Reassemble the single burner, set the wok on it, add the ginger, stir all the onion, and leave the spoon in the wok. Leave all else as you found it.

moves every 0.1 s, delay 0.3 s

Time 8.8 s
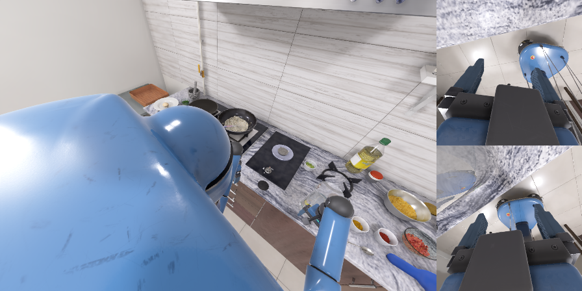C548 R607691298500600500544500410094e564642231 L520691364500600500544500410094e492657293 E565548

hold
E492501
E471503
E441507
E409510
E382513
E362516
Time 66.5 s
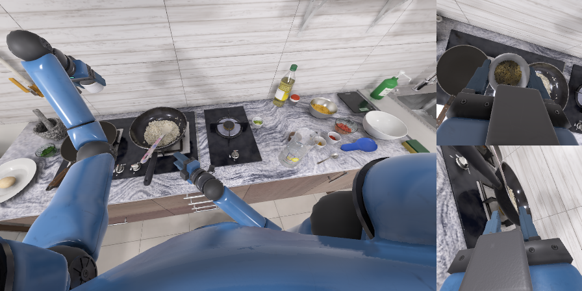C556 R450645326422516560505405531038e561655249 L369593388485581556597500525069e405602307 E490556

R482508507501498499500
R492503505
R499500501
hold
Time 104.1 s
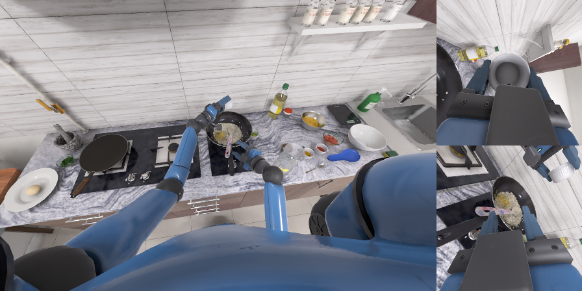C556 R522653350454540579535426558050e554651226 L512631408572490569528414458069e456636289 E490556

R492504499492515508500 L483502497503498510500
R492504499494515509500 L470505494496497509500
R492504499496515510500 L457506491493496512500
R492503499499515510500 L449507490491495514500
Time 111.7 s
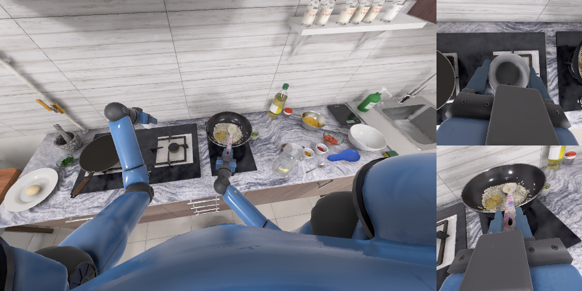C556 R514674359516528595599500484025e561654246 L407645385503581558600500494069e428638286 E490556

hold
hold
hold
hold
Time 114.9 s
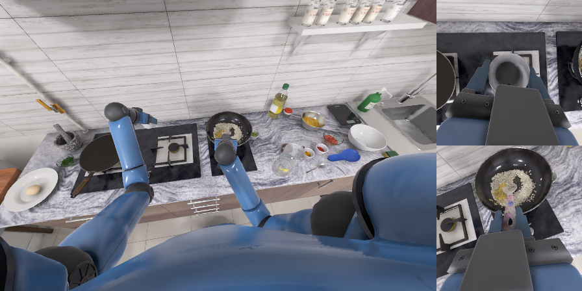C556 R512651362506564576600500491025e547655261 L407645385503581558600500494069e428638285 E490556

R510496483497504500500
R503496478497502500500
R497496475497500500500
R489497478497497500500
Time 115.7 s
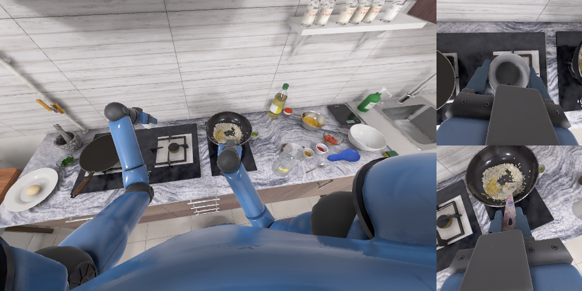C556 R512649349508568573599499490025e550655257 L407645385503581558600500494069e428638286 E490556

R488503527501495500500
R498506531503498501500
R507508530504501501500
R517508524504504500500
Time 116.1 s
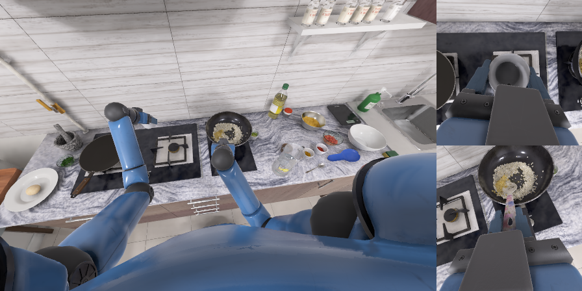C556 R505650356502567574600499497025e547655262 L407645385503581558600500494069e428638286 E490556

R525506516503507499500
R528502503501508499500
R527498491498509500500
R522494479496508500500
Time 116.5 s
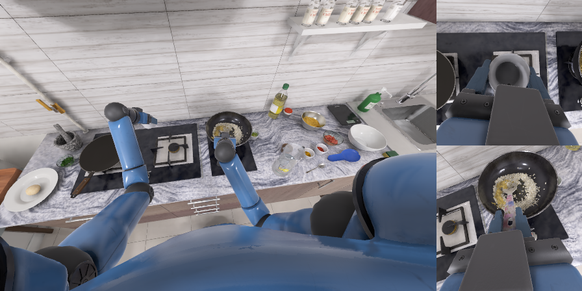C556 R511653367506562578600500493025e547655262 L407645385503581558600500494069e428638286 E490556

R514492470495506500500
R503493464495502501500
R493494462496499501500
R483496466496496500500
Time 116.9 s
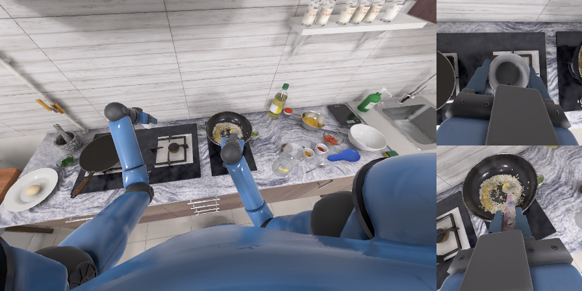C556 R521651359514565575598500482025e550655258 L407645385503581558600500494069e428638285 E490556

R476497474497494500500
R471499487498492501500
R469500500499490501500
R472501514500491500500
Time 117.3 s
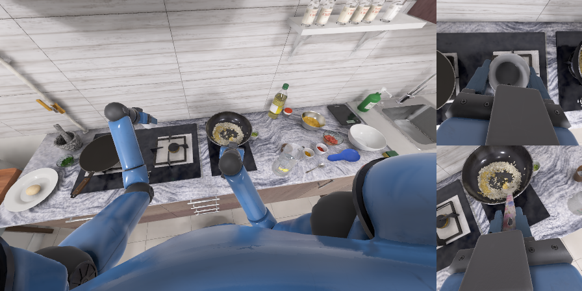C556 R515648345510568572599499486025e552655255 L407645385503581558600500494069e428638286 E490556

R477502525501492500500
R485504534501494501500
R493504536502496501500
R498503523
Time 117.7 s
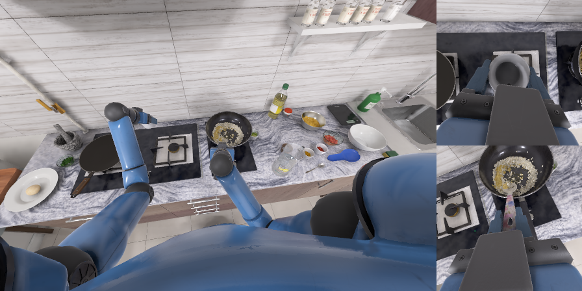C556 R503649350501568573600499499025e548655260 L407645385503581558600500494069e428638286 E490556

hold
R501500500
hold
hold
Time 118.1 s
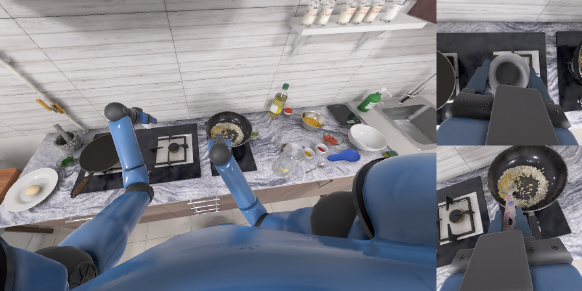C556 R501650359498566575600500502025e545654264 L407645385503581558600500494069e428638285 E490556

hold
hold
R506505514502501500500
R513509527505503500500
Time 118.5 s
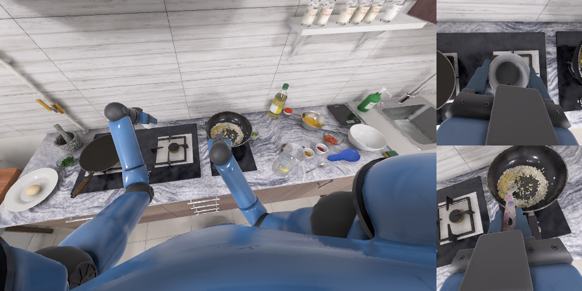C556 R501650360498566575600500502025e545654264 L407645385503581558600500494069e428638286 E490556

R520510528505505500500
R525508521504507500500
R528505511502508499500
R529502501501509499500
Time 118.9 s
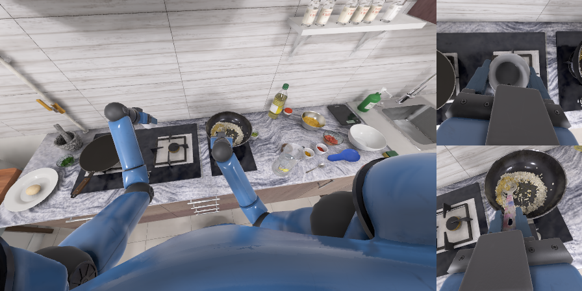C556 R506653369501562579600501499025e546654264 L407645385503581558600500494069e428638286 E490556

R527498491499510500500
R525495483497509500500
R520492476495507500500
R514491471494506500500
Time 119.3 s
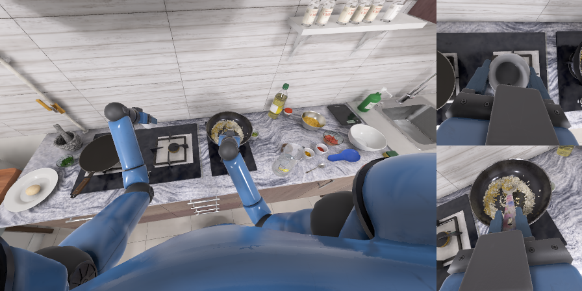C556 R519654369512560579599501484025e548655262 L407645385503581558600500494069e428638285 E490556

R506491466494504501500
R500491463495501501500
R492492463496499501500
R485492465497497501500
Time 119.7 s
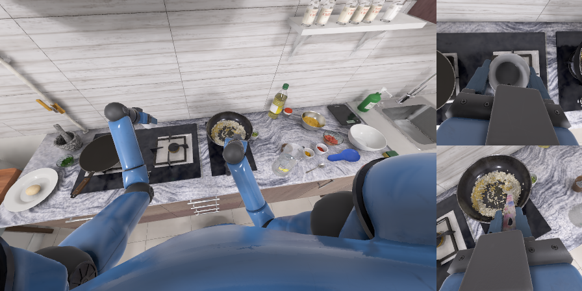C556 R524650358517566573597500477025e550655258 L407645385503581558600500494069e428638285 E490556

R478486471498494500500
R474479478498492500500
R471484489499491501500
R470495499500491501500
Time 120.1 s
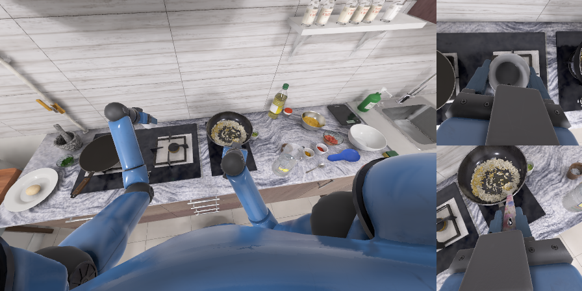C556 R519646343514569571598499482025e552655254 L407645385503581558600500494069e428638286 E490556

R471504508500491500500
R474508515501491500500
R479513523502492500500
R485515529502493500500
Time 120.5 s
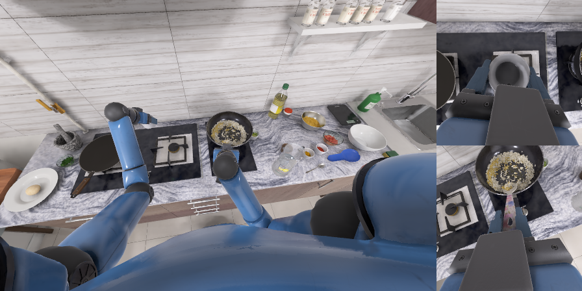C556 R506643341504570571600500495025e548655259 L407645385503581558600500494069e428638285 E490556

R491511534502495500500
R496507536502497501500
R502507535504499501500
R507509532506500500500
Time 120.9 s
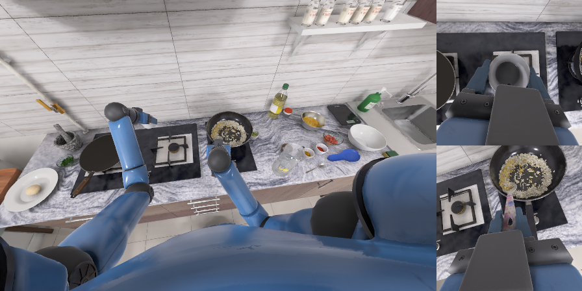C556 R499648353497568574600499505025e545655262 L407645385503581558600500494069e428638286 E490556

R513509528506503500500
R519509525505505500500
R523507519504506500500
R524505513503508500500
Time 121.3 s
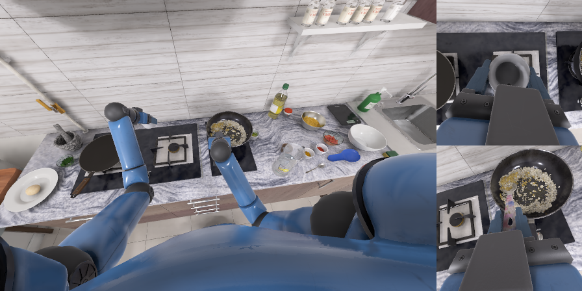C556 R502652368497562579600500504025e545654265 L407645385503581558600500494069e428638285 E490556

R525503507502509500500
R526501501501509500500
R525498493500509500500
R524495488499510499500
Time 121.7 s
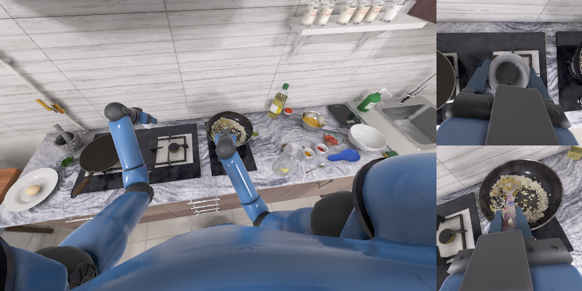C556 R512655374506558581600500493025e546654264 L407645385503581558600500494069e428638285 E490556

R520493482497509500500
R517491478496507501500
R513490474495505501500
R509489471494504501500
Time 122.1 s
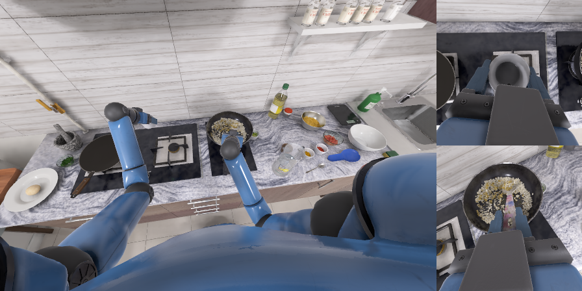C556 R523653368517560578598500478025e548655262 L407645385503581558600500494069e428638285 E490556

R503491468495502501500
R497493466496500501500
R491492467496498501500
R486491469497497501500
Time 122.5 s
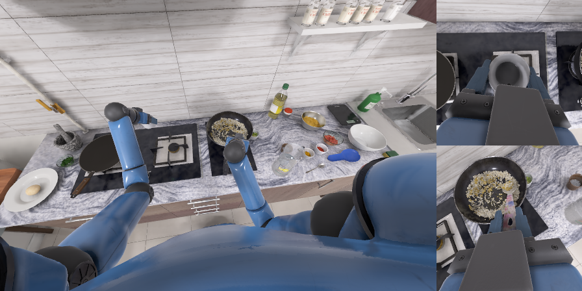C556 R526649357520566572597500474025e550655258 L407645385503581558600500494069e428638285 E490556

R482488475498495501500
R480485481498493500500
R476490488499492500500
R474497494499492500500
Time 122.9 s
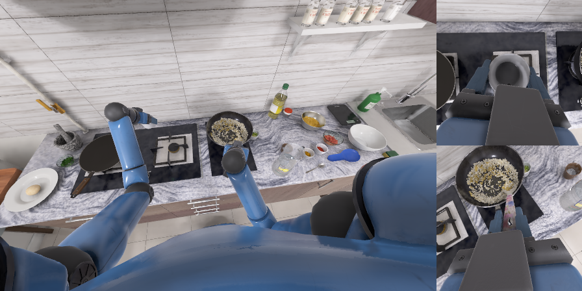C556 R520644343515570570598500480025e551655256 L407645385503581558600500494069e428638286 E490556

R473499499500491500500
R475497503500491501500
R485497503500494501500
R495499501
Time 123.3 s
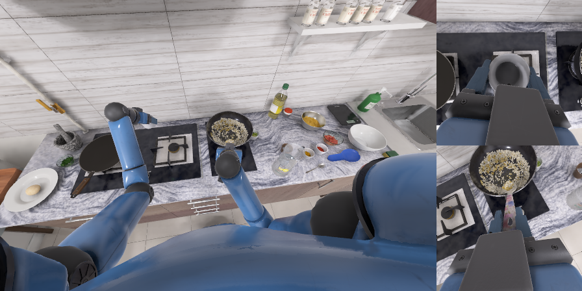C556 R510642340507571570600499491025e548655258 L407645385503581558600500494069e428638285 E490556

hold
hold
hold
hold
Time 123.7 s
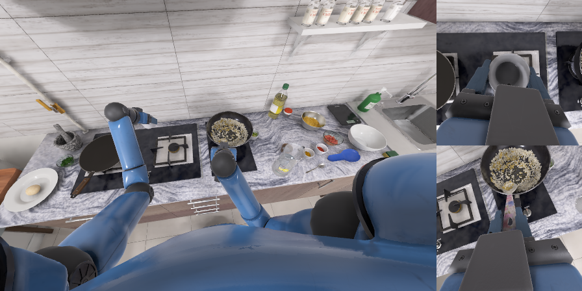C556 R506642341503571571600500496025e547655259 L407645385503581558600500494069e428638285 E490556

hold
hold
R491502506501497500500
R482505513502493500500
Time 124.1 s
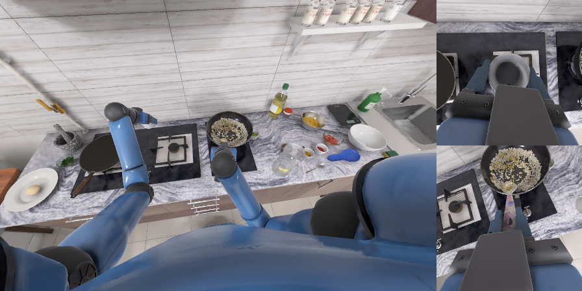C556 R506642341503571571600500496025e547655260 L407645385503581558600500494069e428638285 E490556

R482511520502493500500
R486515525502494500500
R491512530502495500500
R495506533503497500500
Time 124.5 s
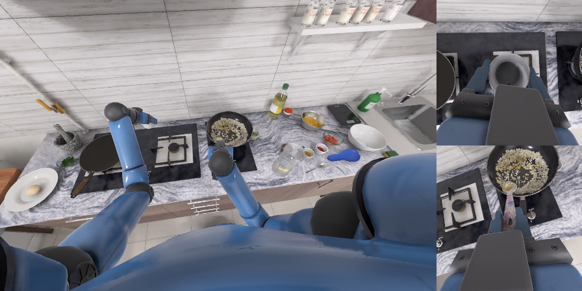C556 R500645348497569572600500504025e546655261 L407645385503581558600500494069e428638286 E490556

R500505533504498500500
R506507531505500501500
R511509528506502501500
R515509525506504500500
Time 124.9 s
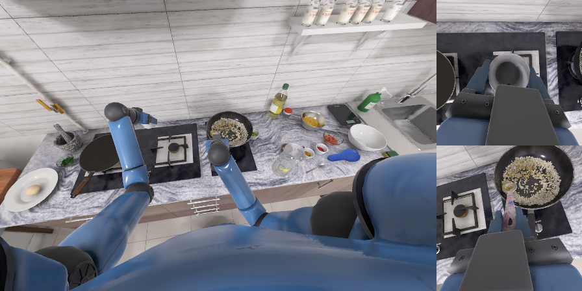C556 R498649362494565576600500508025e544654265 L407645385503581558600500494069e428638285 E490556

R520508521505506500500
R522507517504507500500
R524505512503508500500
R525503506502509500500
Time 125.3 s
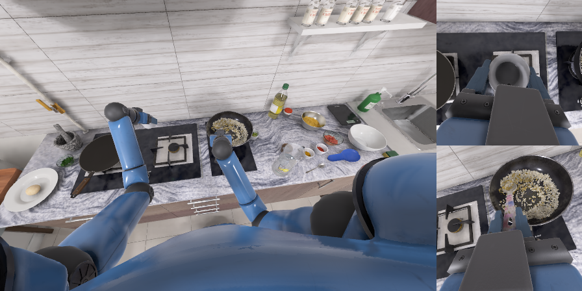C556 R504653372498559581600500503025e545654266 L407645385503581558600500494069e428638286 E490556

R525501500501509500500
R524499494500509500500
R523496488498509500500
R521493484497509500500
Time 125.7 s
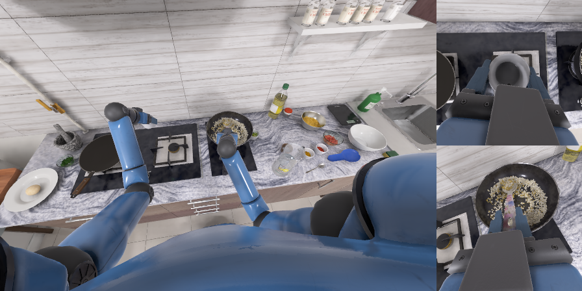C556 R515654375508557582599501490025e546654264 L407645385503581558600500494069e428638285 E490556

R518491480496508500500
R515491476496506501500
R510490472495504501500
R506489470494503501500
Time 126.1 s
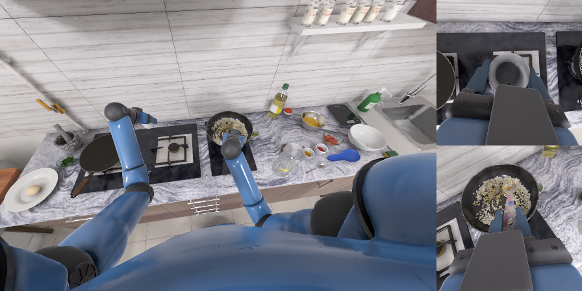C556 R524652369518560578597500477025e548655262 L407645385503581558600500494069e428638285 E490556

R500491468495502501500
R495493467497500501500
R489491469497497501500
R485487472497496501500
